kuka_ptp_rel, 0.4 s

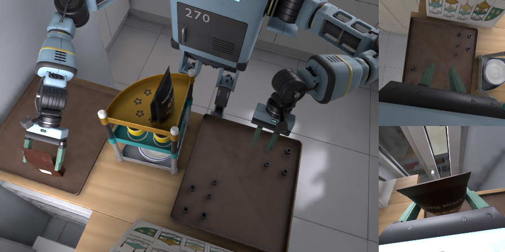R joints 92 35 -105 57 66 -23 37, 743 -314 1023, 80 10 -59, 13 -99 0, 95. L joints 117 63 -107 119 77 -73 58, 460 304 1113, 42 0 -91, -1 -100 -1, 34. Torso joints 520. Base. Camera 912 201 1931, -46 -13 -88, -37 93 5

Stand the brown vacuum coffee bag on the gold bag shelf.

R: PTP_REL {A1 7.98, A2 3.68, A3 3.10, A4 7.46, A5 19.72, A6 -6.28, A7 -23.28}
R: GRIP(92.4)
L: PTP_REL {A1 -0.08, A2 -0.06, A3 -0.05, A4 -0.10, A5 0.00, A6 0.06, A7 -0.02}
